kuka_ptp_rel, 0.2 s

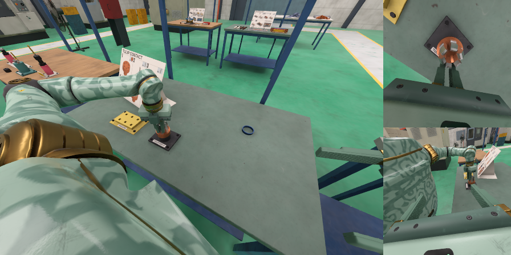R joints 44 21 -14 121 -98 110 -73, 333 -58 308, -42 89 -19, 90 44 7, 110. L joints -48 81 51 132 -131 107 45, 316 410 99, 1 -1 -100, 70 -72 1, 11. Torso joints 307. Camera 136 55 504, 50 48 -72, 69 -73 0

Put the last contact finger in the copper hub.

L: PTP_REL {A1 0.01, A2 0.17, A3 -0.17, A4 -0.03, A5 0.08, A6 -0.23, A7 0.23}
L: GRIP(0.2)
